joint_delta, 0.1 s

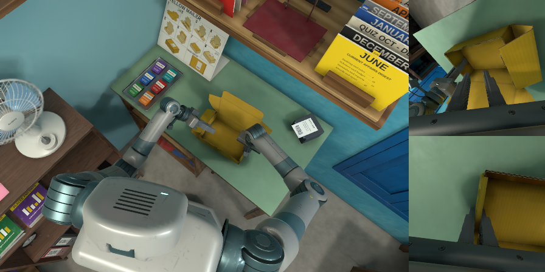R joints 39 30 -70 83 48 -76 67, 552 -199 25, 0 0 -100, 29 96 0, 9. L joints 16 7 -18 95 49 -85 -9, 561 4 160, 10 -68 -73, 57 64 -51, 30. Torso joints 923. Base. Camera 90 -107 1369, 33 10 -94, 30 -96 0

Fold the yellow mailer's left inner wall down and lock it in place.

R500498499495500502498498 L560506536394529456557520 B500500500
